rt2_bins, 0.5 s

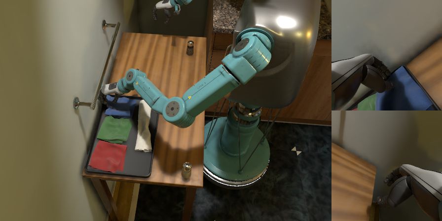R 567 -258 122, 14 -2 -99, 98 -12 14, 45, tips 15 16 124, 21 77 125, 4 77 125. L 611 290 50, 16 6 -98, -94 -30 -17, 20, tips 15 -30 125, 21 -64 125, 4 -65 125. Base. Camera 83 983 1107, 20 -56 -81, -94 -34 0

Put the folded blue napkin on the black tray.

0 128 128 128 128 128 128 135 128 128 128 128 128 128 128 128 128 123 124 134 126 132 125 185 128 131 128 128 125 128 128 126 128 128 128 128
